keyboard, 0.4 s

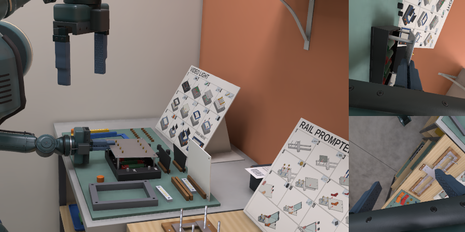R -156 175 869, 0 100 0, 37 0 93, 110. L -184 546 1525, 95 5 32, 5 -100 2, 2. Base. Camera 620, 1 28 96, 100 -4 0

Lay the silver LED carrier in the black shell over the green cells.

L> f6 x2
